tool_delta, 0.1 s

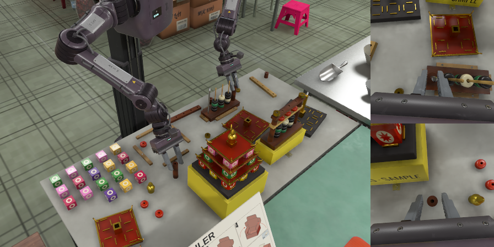R -37 917 782, 32 87 -39, -77 0 -64, 38. L 230 893 1230, 32 87 -39, -77 0 -63, 19. Base. Camera 1812, 0 67 74, 100 0 0

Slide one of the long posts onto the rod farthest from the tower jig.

R500500500500500500462 L500500500500500500515 B500500500
